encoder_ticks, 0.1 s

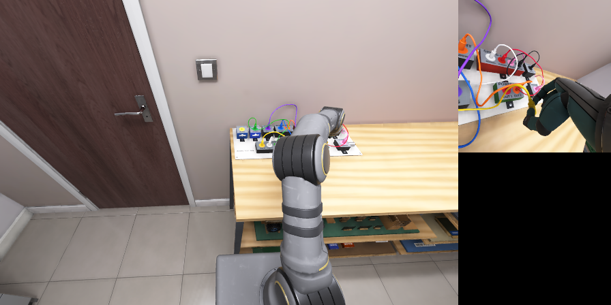R joints -12 38 -50 87 17 29 19, 557 -263 123, 4 -6 -100, 62 -78 7, 3, tips 15 26 90, 16 46 92, 6 37 55. Torso joints 548. Base. Camera 20 155 645, 68 -3 -73, -4 -100 0
1906,2485,1481,3035,2241,2380,2261,3,15,26,90,16,46,92,6,37,55,548,0,0,2048

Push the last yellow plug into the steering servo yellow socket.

1841,2452,1493,3049,2325,2339,2403,0,15,30,89,17,42,89,6,37,55,548,0,0,2048
